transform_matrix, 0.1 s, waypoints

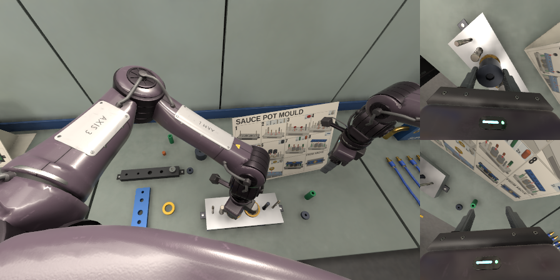R 510 -332 1032, 0 0 -100, 89 -45 0, 71. L 312 -38 945, 0 0 -100, 92 -39 0, 55. Base. Camera 129 13 1582, 57 13 -81, 21 -98 0
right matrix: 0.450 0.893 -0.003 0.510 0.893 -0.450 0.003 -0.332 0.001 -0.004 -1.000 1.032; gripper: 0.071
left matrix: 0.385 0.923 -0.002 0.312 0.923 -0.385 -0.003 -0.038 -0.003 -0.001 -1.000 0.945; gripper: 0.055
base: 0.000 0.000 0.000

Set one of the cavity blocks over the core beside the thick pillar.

right matrix: 0.448 0.894 0.002 0.509 0.894 -0.448 0.003 -0.332 0.004 0.001 -1.000 1.033
left matrix: 0.385 0.923 -0.003 0.312 0.923 -0.385 -0.002 -0.037 -0.003 -0.001 -1.000 0.940; gripper: 0.044
base: 0.001 0.000 0.000
